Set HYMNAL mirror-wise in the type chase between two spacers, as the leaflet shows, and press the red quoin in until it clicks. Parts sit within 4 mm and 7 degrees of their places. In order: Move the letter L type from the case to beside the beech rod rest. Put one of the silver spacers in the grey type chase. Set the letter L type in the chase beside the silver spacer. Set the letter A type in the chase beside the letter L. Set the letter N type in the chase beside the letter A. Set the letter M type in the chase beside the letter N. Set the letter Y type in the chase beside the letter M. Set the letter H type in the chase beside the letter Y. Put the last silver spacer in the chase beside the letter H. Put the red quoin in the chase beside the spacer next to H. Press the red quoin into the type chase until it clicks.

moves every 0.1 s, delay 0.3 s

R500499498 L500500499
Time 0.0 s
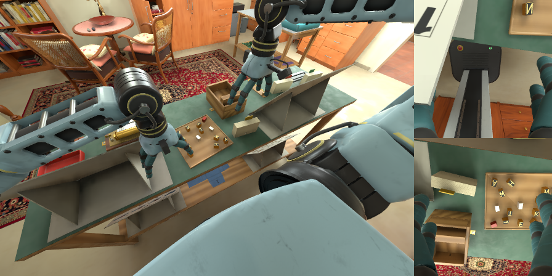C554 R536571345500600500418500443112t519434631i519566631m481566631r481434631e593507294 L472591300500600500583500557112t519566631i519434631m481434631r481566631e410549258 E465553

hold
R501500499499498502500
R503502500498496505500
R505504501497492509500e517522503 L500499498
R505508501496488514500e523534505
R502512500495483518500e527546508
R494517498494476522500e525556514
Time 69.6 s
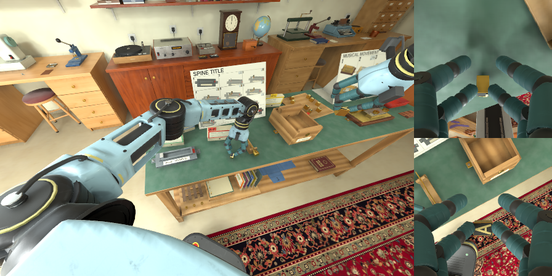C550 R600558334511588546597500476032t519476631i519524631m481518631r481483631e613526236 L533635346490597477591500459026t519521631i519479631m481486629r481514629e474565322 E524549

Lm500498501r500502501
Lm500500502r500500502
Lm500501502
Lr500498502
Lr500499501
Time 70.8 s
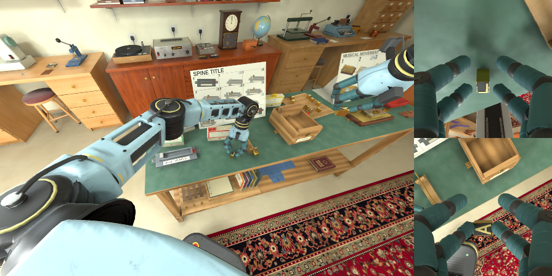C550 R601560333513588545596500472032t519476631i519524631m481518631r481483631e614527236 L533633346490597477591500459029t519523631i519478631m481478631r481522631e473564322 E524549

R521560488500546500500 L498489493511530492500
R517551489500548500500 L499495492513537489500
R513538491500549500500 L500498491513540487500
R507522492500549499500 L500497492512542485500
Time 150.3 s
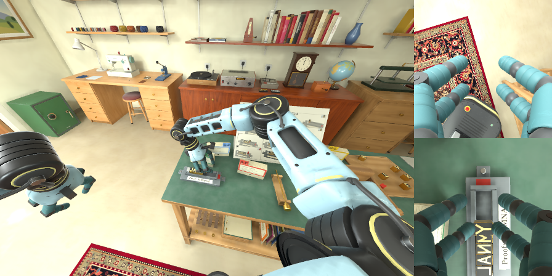C540 R503627350546588491480500402032t519476631i519524631m481518630r481483630e543550328 L408590298459588522547500588032t519524631i519476631m481476631r481524631e383544226 E471540

R498509499
hold
R499503500
hold
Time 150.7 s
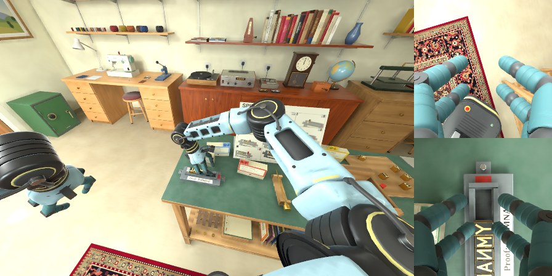C540 R503632350546588490480500402032t519476631i519524631m481518631r481483630e542553328 L408590298459588522547500588032t519524631i519476631m481476631r481524631e383544226 E471540

hold
hold
Rm500507500r500491500
Rm500509499r500492499
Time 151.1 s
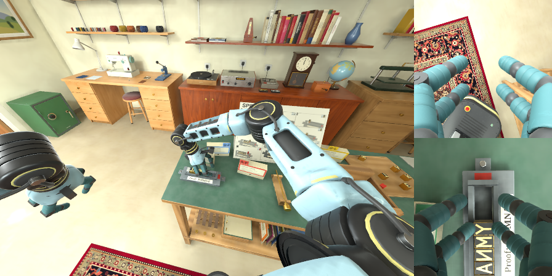C540 R502633350546588490480500402032t519476631i519524631m481518631r481483630e541553328 L408590299459588522547500588032t519524631i519476631m481476631r481524631e383544226 E471540

hold
Rm500506500r500495500
Rm500500501r500500501
Rm500497501
Rr500502501
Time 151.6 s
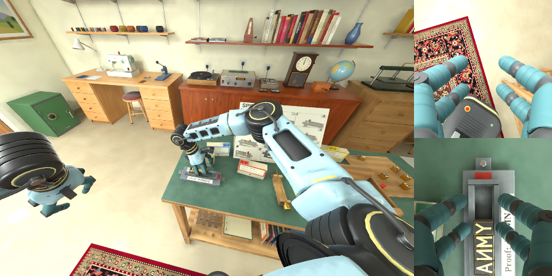C540 R502633350546588491480500402032t519476631i519524631m481525630r481476629e541553328 L408590299459588522547500588032t519524631i519476631m481476631r481524631e383544226 E471540

Rr500502501
hold
hold
R501493499m500501500r500499500
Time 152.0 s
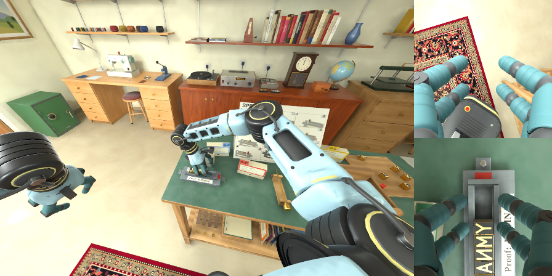C540 R502633350546588491480500402032t519476631i519524631m481523631r481476630e541553328 L408590298459588522547500588032t519524631i519476631m481476631r481524631e383544226 E471540

R502485500500499500500
R510472503500494500500
R520463507500486500500e522473499
R536458514500474500500
R550457520500464500500
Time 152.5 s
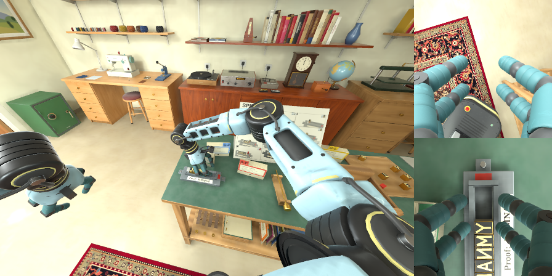C540 R502630350546588491481500402032t519476631i519524631m481524631r481476631e543551328 L408590298459588522547500588032t519524631i519476631m481476631r481524631e383544226 E471540

R560459524500456499500
R565460527500452499500
R564462526500452499500
R560464525500454499500e578504471
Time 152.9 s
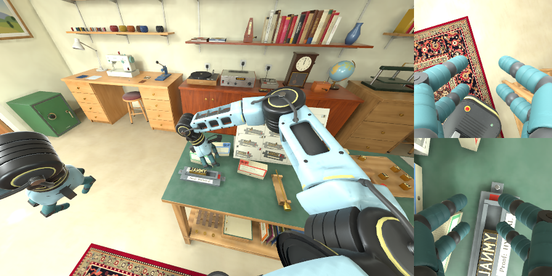C540 R514617355546589505509501400032t519476631i519524631m481524631r481476631e559541327 L408590298459588522547500588032t519524631i519476631m481476631r481524631e383544226 E471540

R549471519500462499500
R536479514500472498500
R522488508500483498500
hold
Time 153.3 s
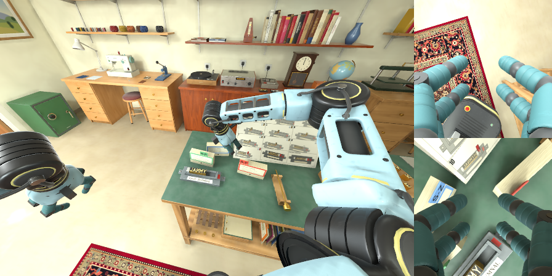C540 R533604364537589527558501418032t519476631i519524631m481524631r481476631e584540318 L408590299459588522548500588032t519524631i519476631m481476631r481524631e383545226 E471540

hold
hold
hold
hold
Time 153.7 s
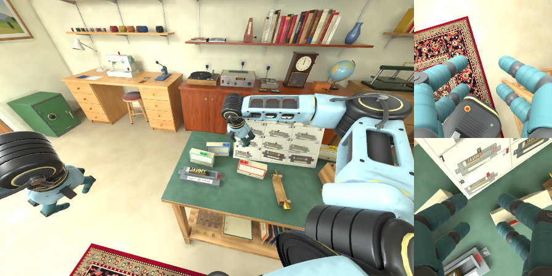C540 R540600367532588534573500431032t519476631i519524631m481524631r481476631e590542315 L408590299459588522547500588032t519524631i519476631m481476631r481524631e383544227 E471540

B498498500
B494492500
B487484500
B480476500
B473468501
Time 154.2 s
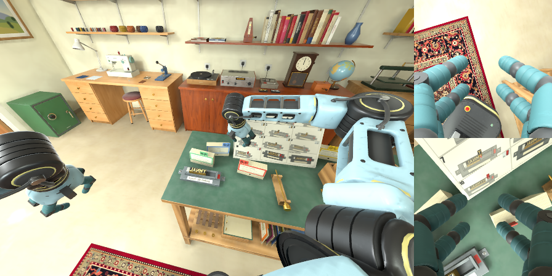C540 R540600367533588534573500431032t519476631i519524631m481524631r481476631e592542314 L408590299459588522547500588032t519524631i519476631m481476631r481524631e384544226 E471540

B467460501
B462454501
B459451500
B457448500
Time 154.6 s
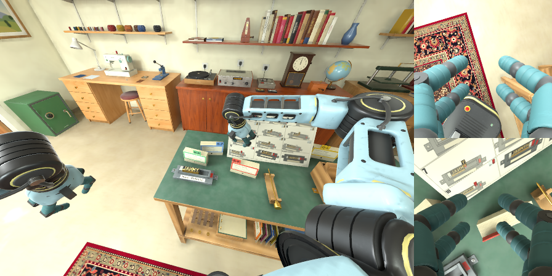C540 R541600367533588534573500431032t519476631i519524631m481524631r481476631e595542314 L408590298459588522548500588032t519524631i519476631m481476631r481524631e387544226 E471540

B455446500
B455445501
B456447501
B458450501
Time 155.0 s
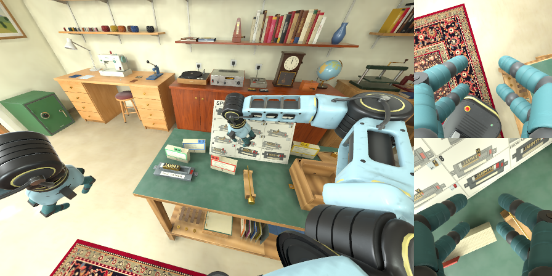C540 R540600367533588534573500431032t519476631i519524631m481524631r481476631e594542314 L408590299459588522547500588032t519524631i519476631m481476631r481524631e387544226 E471540

B462454500
B466459500
B472466500
B478473501
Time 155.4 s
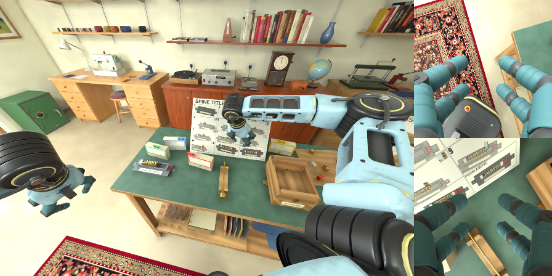C540 R540600367532588534573500431032t519476631i519524631m481524631r481476631e592542314 L407590299458588522547500588032t519524631i519476631m481476631r481524631e385545226 E471540

B485481500
B492490500
hold
hold
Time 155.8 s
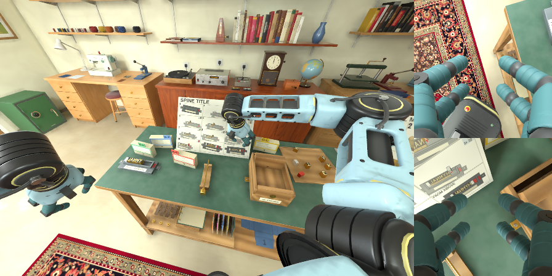C540 R540600368532588534573500431032t519476631i519524631m481524631r481476631e590542315 L407590299458588522547500588032t519524631i519476631m481476631r481524631e383545226 E471540

hold
hold
hold
hold
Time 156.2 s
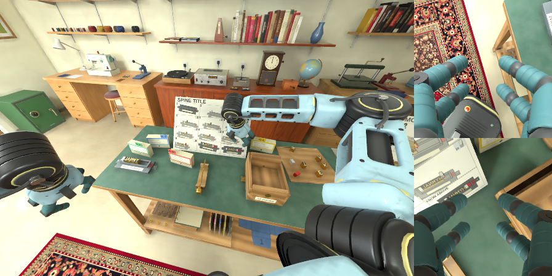C540 R540600367533588534573500431032t519476631i519524631m481524631r481476631e590542315 L407590299459588522547500588032t519524631i519476631m481476631r481524631e383545226 E471540

hold
hold
hold
hold
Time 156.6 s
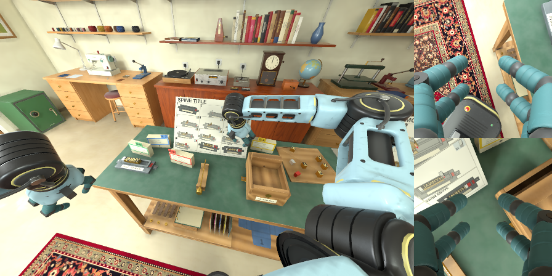C540 R540600367532588534573500431032t519476631i519524631m481524631r481476631e590542315 L408590299458588522547500588032t519524631i519476631m481476631r481524631e383544227 E471540

hold
E498499
E494496
E492495
hold
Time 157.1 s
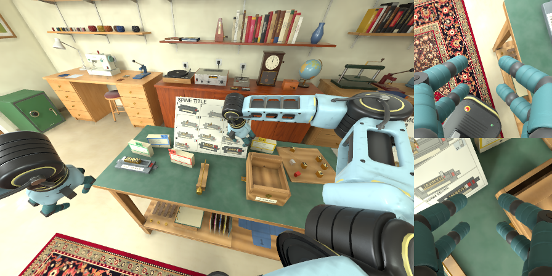C540 R540600367532588534573500431032t519476631i519524631m481524631r481476631e590542315 L408590299459588522547500588032t519524631i519476631m481476631r481524631e383544226 E471540

hold
hold
hold
hold
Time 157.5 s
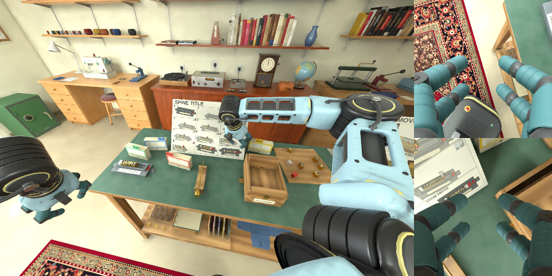C540 R537600368532588535574500433032t519476631i519524631m481524631r481476631e588542317 L406590296458588521545500589032t519524631i519476631m481476631r481524631e383545223 E470539

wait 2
R509498502
R520496505
R539492512
R555491517
R569495522
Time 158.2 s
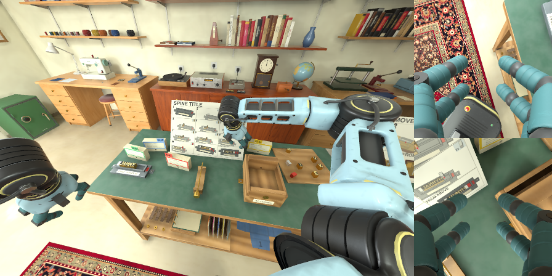C539 R538600369531588535575500434032t519476631i519524631m481524631r481476631e590543316 L406590296458588521545500589032t519524631i519476631m481476631r481524631e383545223 E470539

R576503524
R580510526
R581516526
R581519526
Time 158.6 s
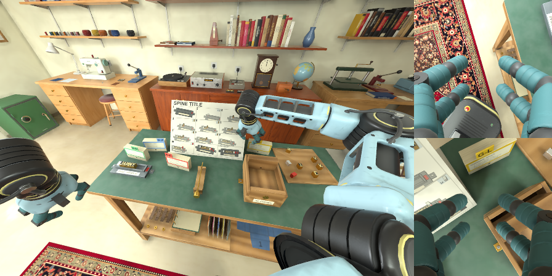C539 R557598376531589535575500434032t519476631i519524631m481524631r481476631e600551308 L406590296458588521545500589032t519524631i519476631m481476631r481524631e383545223 E470539

R582520525
R581521525501499499500
R580524525
R577530524
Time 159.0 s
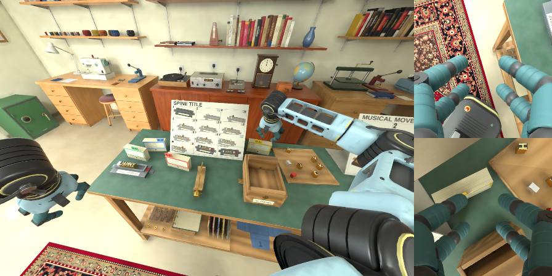C539 R583603384531589534575500433032t519476631i519524631m481524631r481476631e606558300 L406590296458588521545500589032t519524631i519476631m481476631r481524631e383545223 E470539

R572536523
R562541519
R550543516
R534537510
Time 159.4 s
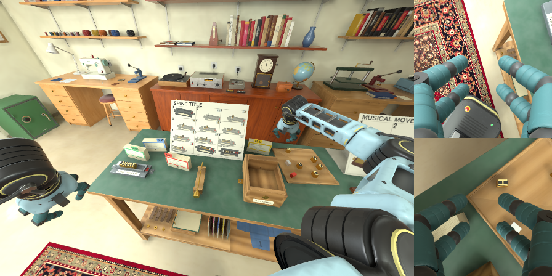C539 R608613393530589534575500434032t519476631i519524631m481524631r481476631e607560299 L405590296458588521545500589032t519524631i519476631m481476631r481524631e383545223 E470539

R519527506
R508516502
hold
hold
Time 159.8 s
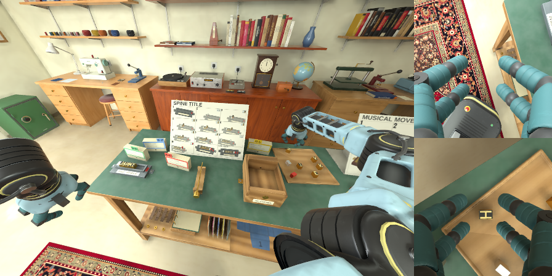C539 R621625397531589534575500434032t519476631i519524631m481524631r481476631e604558303 L405590296458588521545500589032t519524631i519476631m481476631r481524631e383545223 E470539

hold
hold
hold
hold
R498499499
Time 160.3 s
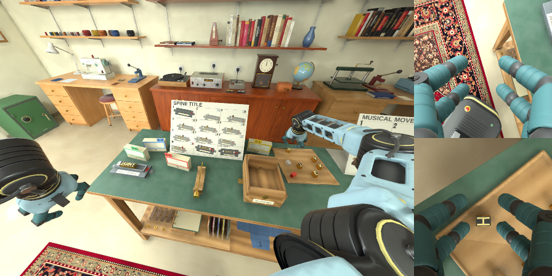C539 R622627397531588535575500434032t519476631i519524631m481524631r481476631e604558304 L405590296458588521545500589032t519524631i519476631m481476631r481524631e383545223 E470539

hold
hold
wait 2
R501505499
R502511499
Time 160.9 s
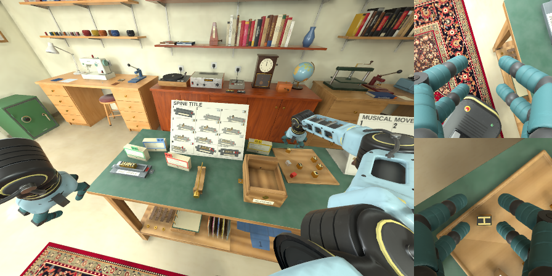C539 R622627397531588535575500434032t519476631i519524631m481524631r481476631e604558304 L405590296458588521545500589032t519524631i519476631m481476631r481524631e383545223 E470539

R503518500501499500500
R503522501
R502520500
R501516499
R500509499
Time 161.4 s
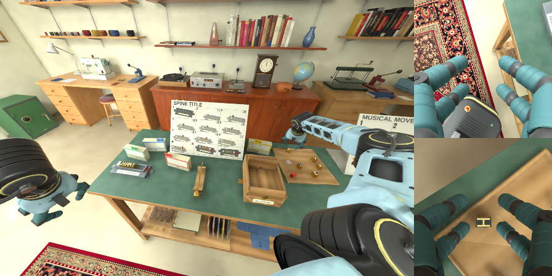C539 R622630398531588535576500434032t519476631i519524631m481524631r481476631e603559305 L405590296458588521545500589032t519524631i519476631m481476631r481524631e383545223 E470539

Re498503501
hold
hold
hold
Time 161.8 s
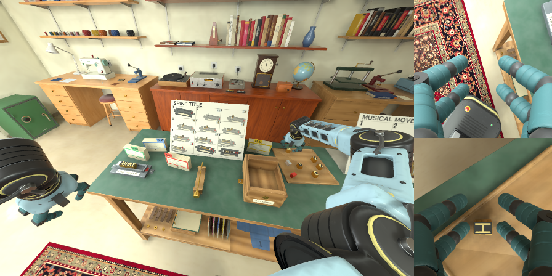C539 R623635398531588536576500435032t519476631i519524631m481524631r481476631e601559307 L405590296458588521545500589032t519524631i519476631m481476631r481524631e383545223 E470539

hold
Rm500493501r500507501
Rm500485496r500515496
Rm500485496
Rm500485495r500515495
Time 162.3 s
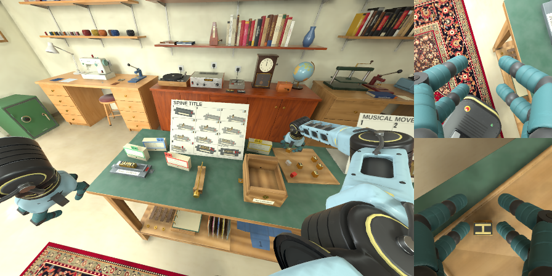C539 R623635398531588536576500435032t519476631i519524631m481523631r481477631e602559307 L405590296458588521545500589032t519524631i519476631m481476631r481524631e383545223 E470539

Rm500485495r500515495
hold
Rr500514494
Rm500486494
hold
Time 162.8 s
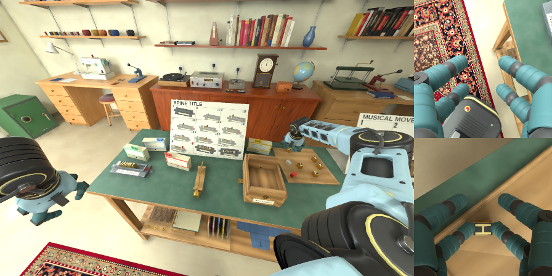C539 R623635398531588536576500435032t519476631i519524631m481518631r481482630e602559306 L405590296458588521545500589032t519524631i519476631m481476631r481524631e383545223 E470539

hold
R499493498
R499485498
R497470498500501500500
R492458496500502500500
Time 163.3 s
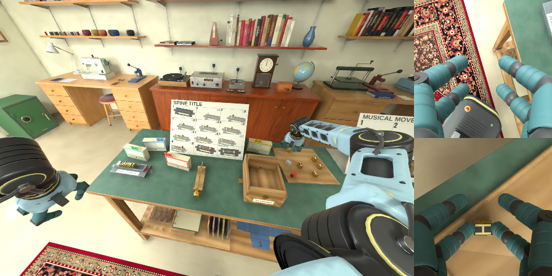C539 R623635398531588536576500435032t519476631i519524631m481517630r481482630e602559306 L405590296458588521545500589032t519524631i519476631m481476631r481524631e383545223 E470539

R480452491499505500500
R466451484499509500500
R451454478500514500500
R439458474500517499500
